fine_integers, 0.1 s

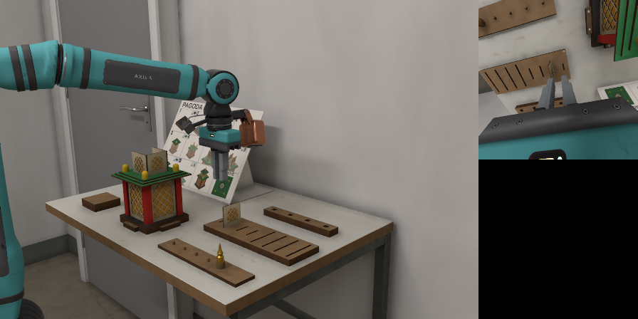R 584 -46 150, -1 0 -100, -22 98 1, 15. Camera 22 -1142 502, 48 84 -25, 87 -50 -2
58422,-4612,14955,3400,-31139,-70,1476

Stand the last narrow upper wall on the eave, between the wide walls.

60294,-6540,10315,3510,-31201,-13,1476
